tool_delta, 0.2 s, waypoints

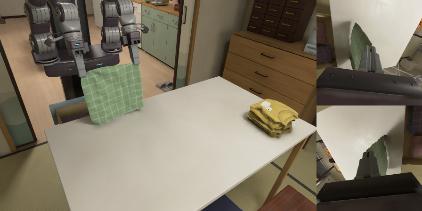R -286 377 773, 19 93 -31, -49 37 79, 2. L -85 372 901, 21 92 -33, 50 -39 -77, 3. Base. Camera 1420, 2 56 83, 100 -4 0

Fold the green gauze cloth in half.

R501486484508499500498 L501513484493500500502 B500500500
